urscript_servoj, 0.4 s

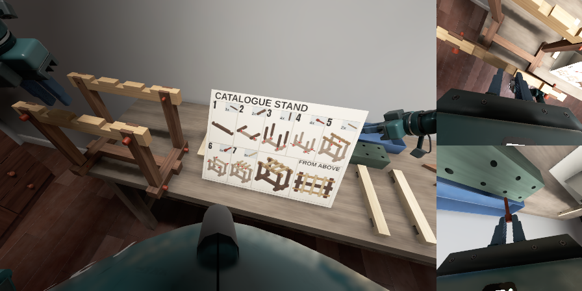R joints 73 71 -91 62 -45 42 114, 570 -503 921, 60 36 -71, -54 84 -3, 13. L joints 102 72 -79 110 92 -97 38, 445 350 1127, 26 0 -97, 0 -100 0, 26. Torso joints 423. Base. Head 0 48. Camera 108 0 1349, 67 0 -74, 0 -100 0
servoj([1.2701, 1.2343, -1.5949, 1.0902, -0.7881, 0.7410, 1.9931]) # right
rq_move(224) # right
servoj([1.7726, 1.2526, -1.3777, 1.9137, 1.6010, -1.7003, 0.6603]) # left
rq_move(194) # left
set_torso([0.423])
set_base([0.000, 0.000, 0.0000])
set_head([-0.0012, 0.8368])

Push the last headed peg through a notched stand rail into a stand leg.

servoj([1.3421, 1.1829, -1.5304, 0.9684, -0.8659, 0.9806, 1.6125]) # right
rq_move(254) # right
rq_move(193) # left
set_base([0.000, 0.000, 0.0001])
set_head([-0.0029, 0.8346])
